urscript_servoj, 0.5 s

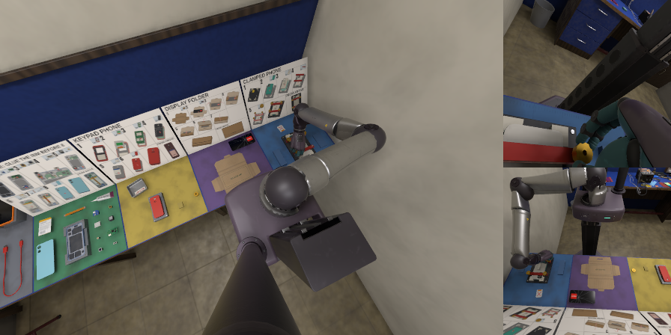R joints 81 98 60 84 102 -95 24, 294 -283 60, -4 1 -100, -92 38 4, 17, tips 14 30 124, 24 62 125, 6 63 125, -10 43 56, -22 42 51. Torso joints 875. Base. Camera -7 129 933, 33 -14 -93, -39 -92 0
servoj([1.4222, 1.7112, 1.0513, 1.4581, 1.7719, -1.6664, 0.4225])
rq_move(209)
set_thumb([0.014, 0.030, 0.124])
set_index([0.024, 0.062, 0.125])
set_middle([0.006, 0.063, 0.125])
set_ring([-0.010, 0.043, 0.056])
set_little([-0.022, 0.042, 0.051])
set_torso([0.875])
set_base([0.000, 0.000, 0.0000])

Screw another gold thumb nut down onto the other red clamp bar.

servoj([1.7597, 1.7945, 1.1521, 1.4559, 2.0564, -1.3505, 1.1544])
rq_move(248)
set_thumb([0.016, 0.044, 0.120])
set_index([0.023, 0.055, 0.123])
set_middle([0.006, 0.055, 0.122])
set_ring([-0.011, 0.042, 0.056])
set_little([-0.021, 0.041, 0.052])
set_base([0.000, 0.000, 0.0006])
